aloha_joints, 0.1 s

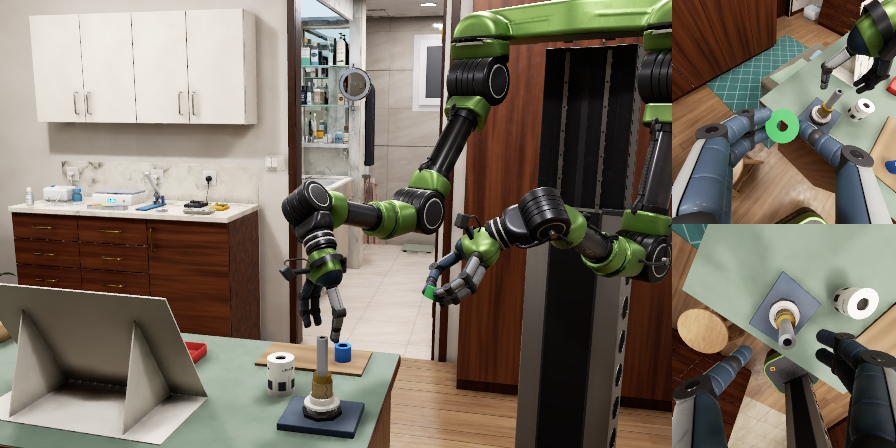R joints 9 32 73 38 -93 110, 671 -246 994, -1 -2 -100, -39 -92 2, 70, tips 0 -44 146, 12 43 147, -12 43 147. L joints -18 7 109 48 -76 67, 594 -50 1082, 70 -35 -62, -45 -89 0, 24, tips 0 21 145, 12 -20 146, -12 -20 146. Torso joints 728. Base. Camera 1543 442 1399, -78 -59 -18, -60 80 1
[-0.321, 0.122, 1.910, 0.839, -1.325, 1.177, 0.19, 0.000, 0.021, 0.145, 0.012, -0.020, 0.146, -0.012, -0.020, 0.146, 0.152, 0.551, 1.277, 0.655, -1.620, 1.924, 0.56, 0.000, -0.044, 0.146, 0.012, 0.043, 0.147, -0.012, 0.043, 0.147, 0.728, 0.000, 0.000, 0.000]

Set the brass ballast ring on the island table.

[-0.321, 0.122, 1.910, 0.839, -1.326, 1.177, 0.07, 0.000, -0.004, 0.134, 0.012, 0.003, 0.136, -0.012, 0.004, 0.136, 0.153, 0.545, 1.252, 0.656, -1.596, 1.904, 0.52, 0.000, -0.040, 0.146, 0.012, 0.039, 0.147, -0.012, 0.039, 0.147, 0.728, 0.000, 0.000, 0.000]
